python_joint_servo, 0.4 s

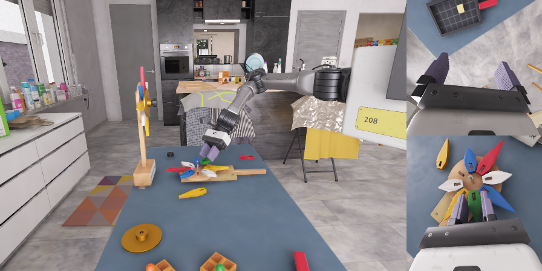R joints 88 97 -115 124 -132 23 34, 419 -447 822, 71 22 -67, 29 -96 0, 28. L joints 87 54 -63 110 -79 95 -10, 488 235 1048, 10 -30 -95, -93 -37 2, 94. Torso joints 224. Base. Camera 857 248 1159, -49 -82 -30, -85 52 -1
right.servo_j([1.528, 1.687, -2.001, 2.164, -2.305, 0.394, 0.589])
right.gripper.move(0.028)
left.servo_j([1.512, 0.943, -1.105, 1.928, -1.377, 1.661, -0.173])
left.gripper.move(0.094)
torso.move(0.224)
base.move(0.000, 0.000, 0.000)

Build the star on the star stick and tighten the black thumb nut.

right.servo_j([1.529, 1.681, -2.009, 2.163, -2.324, 0.391, 0.608])
right.gripper.move(0.000)
